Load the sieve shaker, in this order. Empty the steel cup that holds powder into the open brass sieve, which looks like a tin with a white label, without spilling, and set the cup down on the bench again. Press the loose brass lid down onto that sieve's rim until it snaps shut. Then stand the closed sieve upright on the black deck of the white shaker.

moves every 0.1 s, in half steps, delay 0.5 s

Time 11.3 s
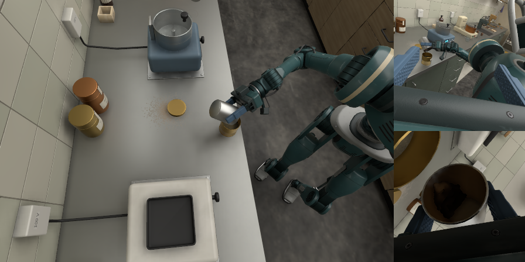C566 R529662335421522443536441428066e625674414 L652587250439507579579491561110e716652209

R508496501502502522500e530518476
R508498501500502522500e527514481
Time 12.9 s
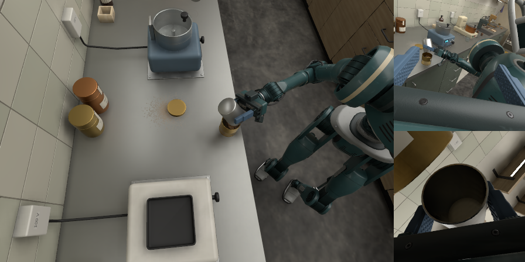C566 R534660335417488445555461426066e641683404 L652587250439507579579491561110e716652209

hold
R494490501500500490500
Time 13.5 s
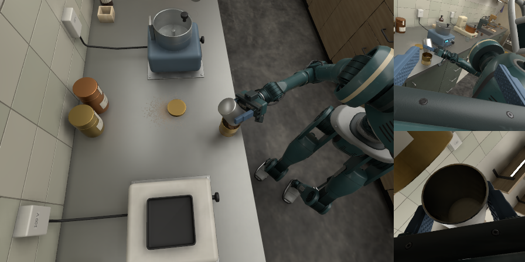C566 R534660335417488445555461426066e641683404 L652587250439507579579491561110e716652209

R474476503495504462500
R468478504493504463500
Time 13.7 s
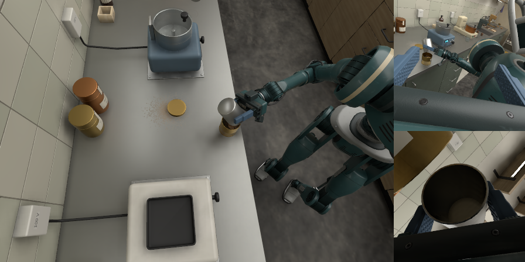C566 R533660335417491445554460426066e640683404 L652587250439507579579491561110e716652209

R464482504491506463500
R462486503491510463500
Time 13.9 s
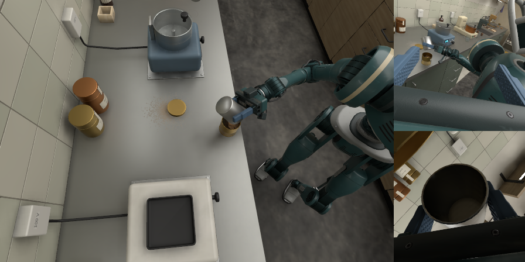C566 R531656335417502445548451427066e632683405 L652587250439506579579491561110e716652209

R458490503491512463500
R454494504490514465500
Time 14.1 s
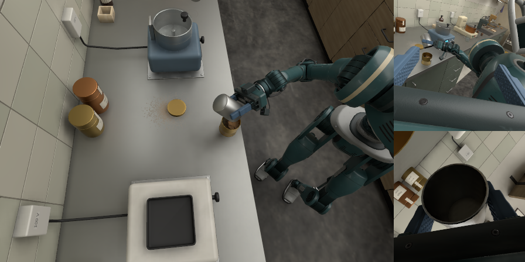C566 R529654335417510445541445427066e628683405 L652587250439506579579491561110e716652209

R450496505486516468500
R446500505487518470500
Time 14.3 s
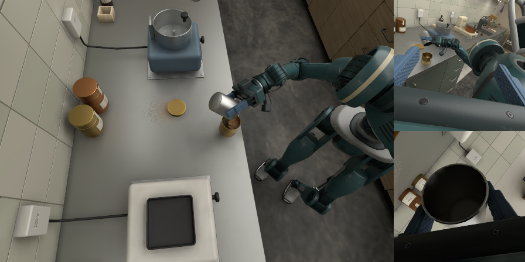C566 R525651335419523446530436429066e614681406 L652587250439506579579491561110e716652209

R444504506487520470500
R446506503485520470500
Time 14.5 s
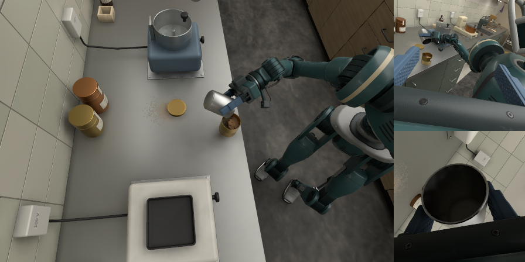C566 R522650335420530448521432430066e609679406 L652587250439506579579491561110e716652209

R448504503481522473500
R448504505481522475500
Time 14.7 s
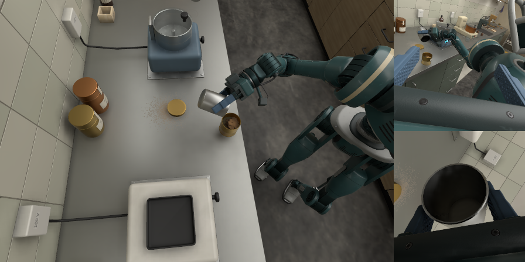C566 R516649336423540451504426433066e597674404 L652587250439507579579491561110e716652209

R450506505482524477500
R452506504480524477500
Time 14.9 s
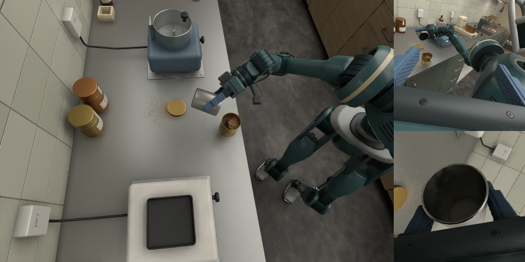C566 R511649336424545453495423436066e593673404 L652587250439506579578491561110e716652209

R454506502478524479500
R456506502478526481500
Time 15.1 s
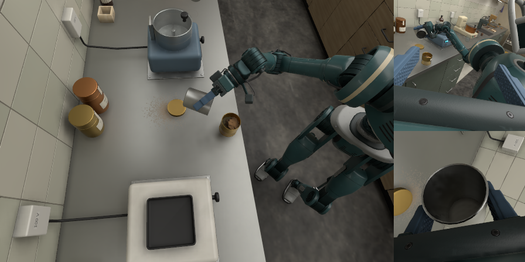C566 R505650337426551456481421441066e587669402 L652587250439507579578491561110e716652209

R458506503477526482500
R458506503477526484500
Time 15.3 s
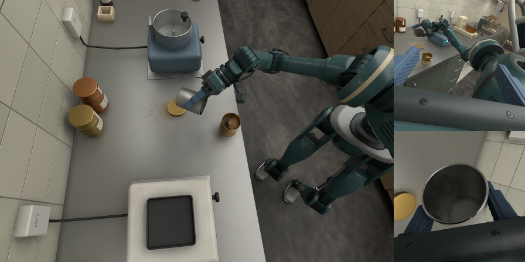C566 R498651337428556459466420451066e581665400 L652587250439507579578491561110e716652209

R458506501477526484500
R460506501477526486500
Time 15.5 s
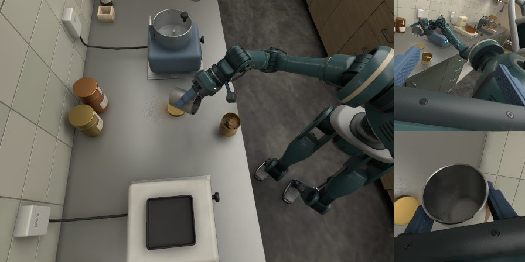C566 R493651338429559461455420461066e578662398 L652587250439507579578491561110e716652209

R462506501475528486500
R462506501475528486500e481496475
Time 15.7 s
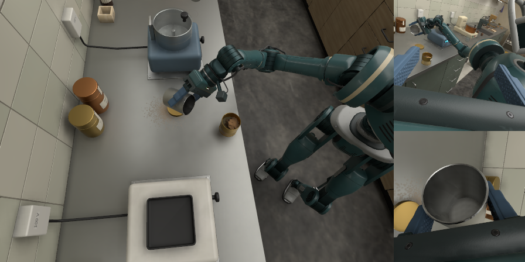C566 R488652338430561463446420473066e575660397 L652587250439507579578491561110e716652209

R460506501476528488500e483498473
R460508501476528488500e483498473
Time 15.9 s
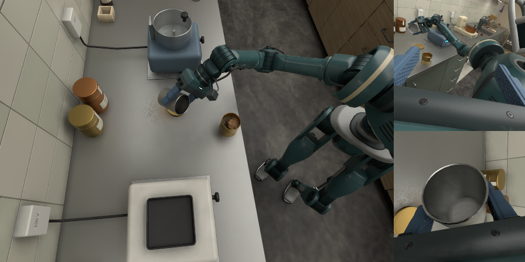C566 R483653338430562464439422485066e573659395 L652587250439507579578491561110e716652209

R461508499474526488500e483498471
R461508499474526490500e484500468
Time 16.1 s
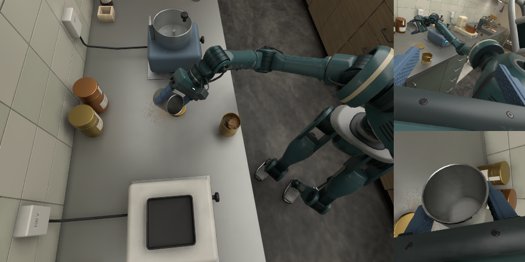C566 R480654339430563465435424495066e572658394 L652587250439507579578491561110e716652209

R461508499474528492500e486504466
R461508497474528492500
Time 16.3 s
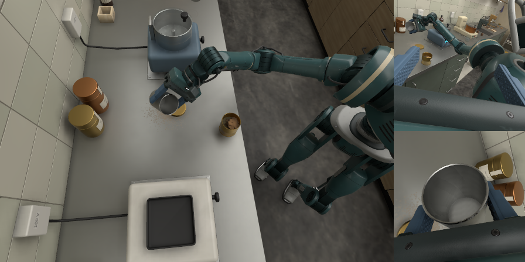C566 R476654339430563467431428509066e570657392 L652587250439507579578491561110e716652209

R461508497474528492500
R461508497475528494500
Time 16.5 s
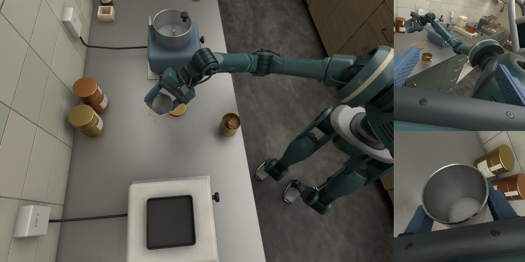C566 R470656339429563468429434526066e567657387 L652587250439507579579491561110e716652209

R461510497473528495500
R460512495473528495500
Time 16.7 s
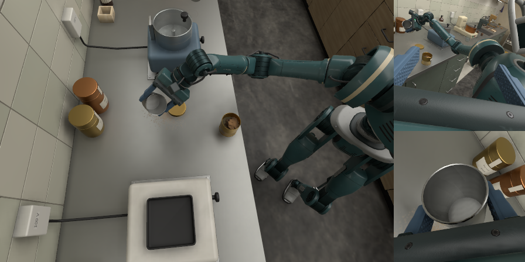C566 R466657339429563469430440540066e565657383 L652587250439507579579491561110e716652209

R460514495473528497500
R462520494473528497500e489494471
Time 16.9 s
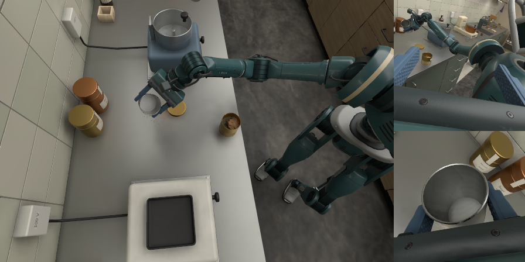C566 R463658339428562470432445549066e564657381 L652587250439507579579491561110e716652209

R462526494473528497500e490490477
R462534494471528497500e490490479
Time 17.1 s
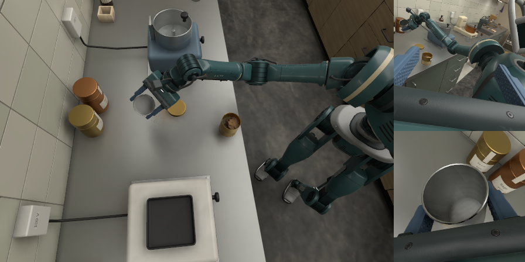C566 R458659338426561472438454564066e562657375 L652587250439507579579491561110e716652209

R464544494471526497500e494494477
R467552496473524499500e494496477
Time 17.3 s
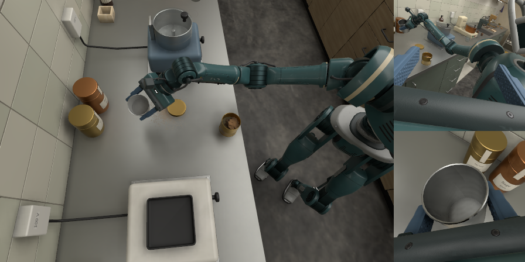C566 R453661338424560474444463574066e561657371 L652587250439507579578491561110e716652209

R469558495476522500500e496496474
R475556494480518500500e497498472
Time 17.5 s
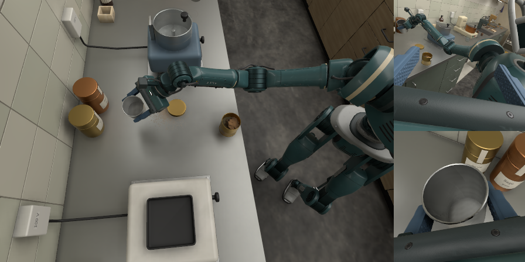C566 R450662337423559475450469581066e560657370 L652587250439507579579491561110e716652209

R483550497486512500500e496498476
R491540497492506501500e498500488
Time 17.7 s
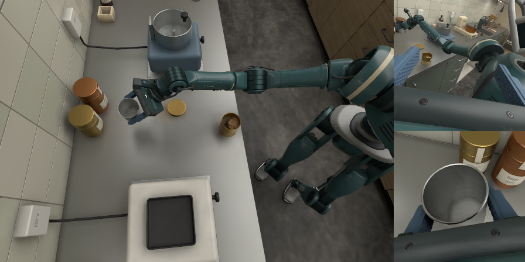C566 R445667336421557477461482590066e559655366 L652587250439507579579491561110e716652209

R498526500496504501500e498500498
R500514502
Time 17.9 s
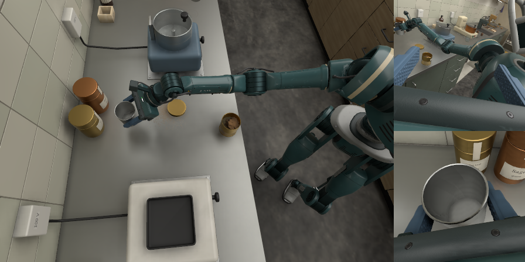C566 R443672336420555478467489594066e559655364 L652587250439507579579491561110e716652209

hold
hold
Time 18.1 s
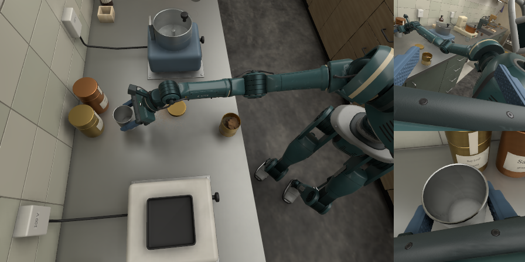C566 R440678336418554480473496596066e558654361 L652587250439507579579491561110e716652209

R500500500
R500500500500500500536
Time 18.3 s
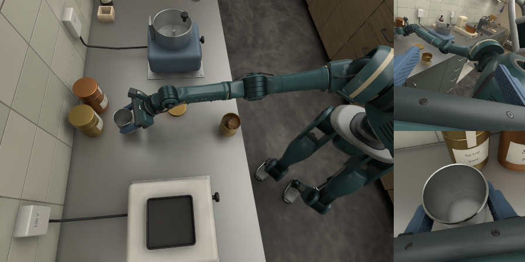C566 R439683335417553480476500597066e558654360 L652587250439507579579491561110e716652209

hold
hold
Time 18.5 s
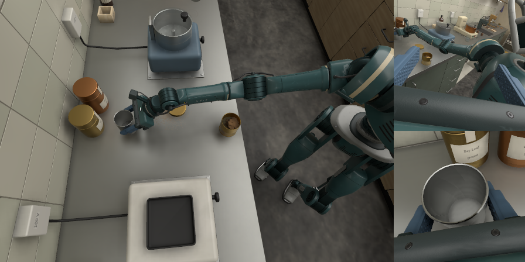C566 R439684335417553480477500597066e558654360 L652587250439507579579491561110e716652209

hold
hold
hold
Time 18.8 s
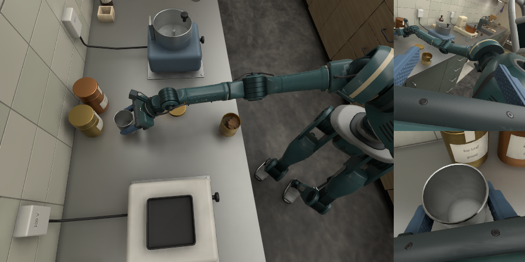C566 R439684335417553480477500597066e558654360 L652587250439507579579491561110e716652209

hold
hold
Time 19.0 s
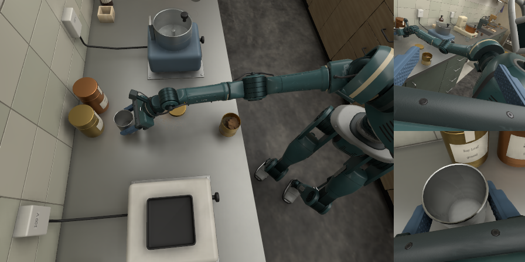C566 R439684335417553480477500597074e558654360 L652587250439507579579491561110e716652209

R502498502
R515484503
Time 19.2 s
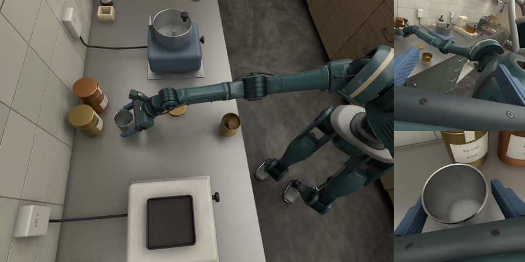C566 R439684335417553480477500597097e558654360 L652587250439507579579491561110e716652209

R532470511
R556458519500498498500
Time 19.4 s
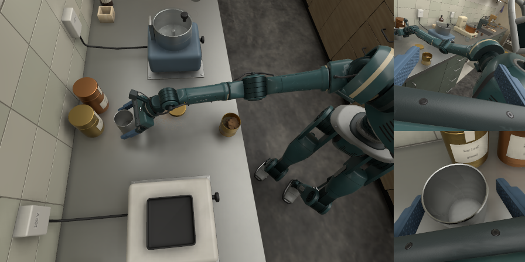C566 R439684335417553480477500597102e558654360 L652587250439507579579491561110e716652209

R574454528501496496500
R585464536501494496500
R590484541501492494500e550510601
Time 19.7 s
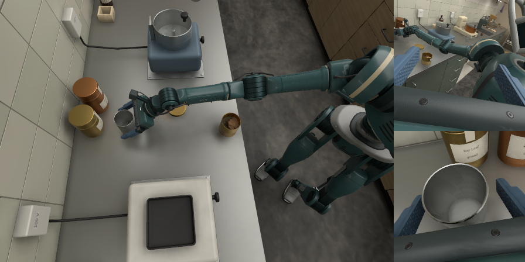C566 R439684335417553480477500597102e558655360 L652587250439506579579491561110e716652209

R591502545503488491500e556514588
R589510547503488491500e561520572
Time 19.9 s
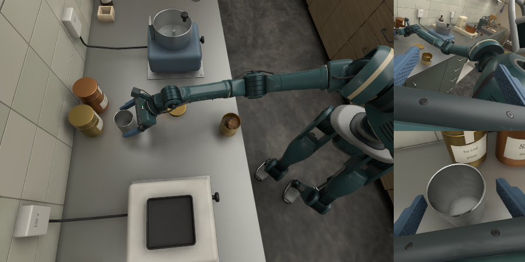C566 R442681336417553480477500597102e560657366 L652587250439506579579491561110e716652209

R590514551503488491500e565526560
R588516552503488491500e569532549
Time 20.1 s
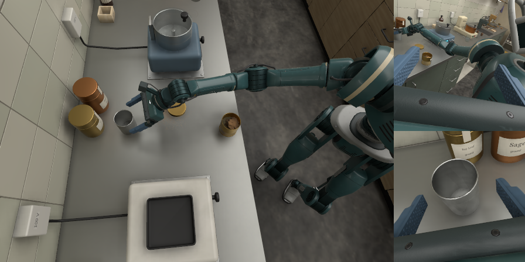C566 R450676339418553480476500597102e564660376 L652587250439506579579491561110e716652209

R582514551503488491500
R575512546503490491500
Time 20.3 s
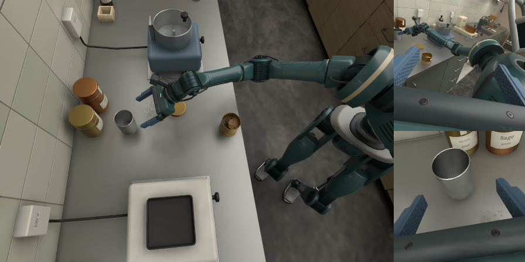C566 R459673343419555478473500596102e569661387 L652587250439506579579491561110e716652209

R561510538503492493500
R548510528503494495500
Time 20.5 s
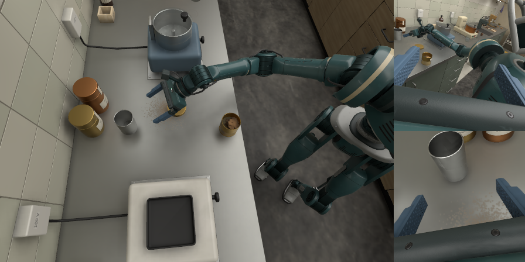C566 R471674349423558474468500595102e579664399 L652587250439506579579491561110e716652209

R527506516501496496500
hold
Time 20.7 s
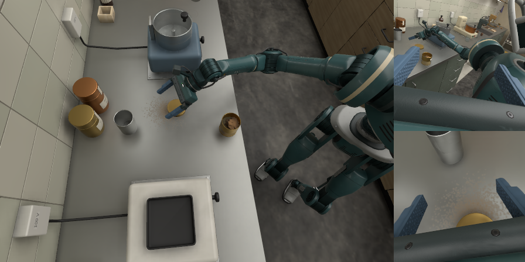C566 R481675355426560471464500593102e587668403 L652587250439506579579491561110e716652209

R500502502
hold
